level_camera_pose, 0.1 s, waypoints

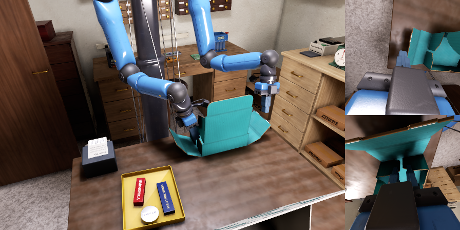R 64 610 791, 30 95 8, -28 1 96, 23. L 390 570 902, -2 95 -30, -95 -11 -28, 0. Base. Camera 1536, -3 54 84, 100 5 0
R516652448530595508472501596023 L597642475498595470405489472000 B500500500

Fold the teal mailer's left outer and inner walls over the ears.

R516656448528596508472500596024 L598648474498596472405490472000
